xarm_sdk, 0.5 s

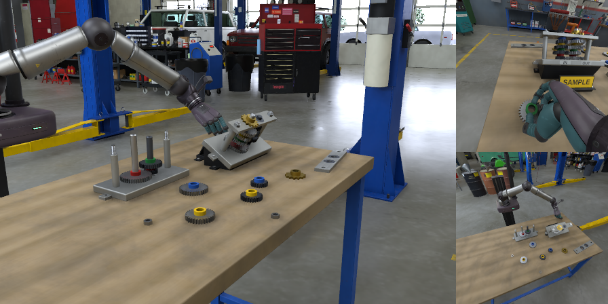R 467 623 888, 20 45 -87, 91 -41 0, 11, tips 18 28 107, 18 64 108, 7 44 67, -10 40 60, -21 39 54. Base. Camera 1371 -670 1256, -54 80 -27, 83 56 0
arm.set_servo_cartesian([467.0, 623.0, 887.7, -179.9, -29.3, 65.9])
arm.set_gripper_position(98)
arm.move_thumb(18.0, 27.8, 107.3)
arm.move_index(18.3, 64.0, 108.3)
arm.move_middle(6.5, 43.7, 67.3)
arm.move_ring(-9.6, 40.4, 59.9)
arm.move_little(-21.1, 39.5, 54.0)
base.move(0.0, 0.0, 0.0)

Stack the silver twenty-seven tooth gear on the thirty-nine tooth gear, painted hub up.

arm.set_servo_cartesian([466.1, 517.2, 960.5, -180.3, -29.2, 57.7])
arm.set_gripper_position(0)
arm.move_thumb(19.5, 45.7, 98.2)
arm.move_index(21.3, 45.5, 97.5)
arm.move_middle(6.5, 44.7, 62.9)
arm.move_ring(-10.5, 42.1, 56.6)
arm.move_little(-21.1, 40.5, 52.0)
base.move(0.1, 0.0, 0.0)
